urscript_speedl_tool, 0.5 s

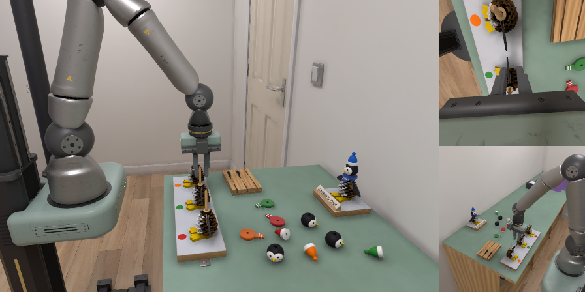R -52 380 787, 0 100 0, 99 0 17, 18. Base. Camera 485, 0 35 94, 100 0 0

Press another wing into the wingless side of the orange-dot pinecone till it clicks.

speedl(in_tool([0.185, 0.148, 0.005, 0.00, -0.01, -0.06]), a=5)
rq_move(214)
set_base([0.000, 0.000, 0.000])
